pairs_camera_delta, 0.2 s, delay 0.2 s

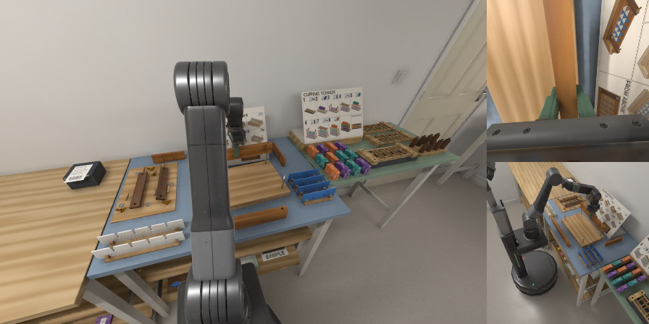R -37 -45 853, -1 79 62, -30 -59 75, 24. Base. Camera 1491, 0 -78 -62

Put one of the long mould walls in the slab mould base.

position x=+0 y=+8 z=+6 rotation rx=+0.4 ry=+0.2 rz=-0.4 grip=-24 | base forward=+0 left=+0 turn_left=+0.0
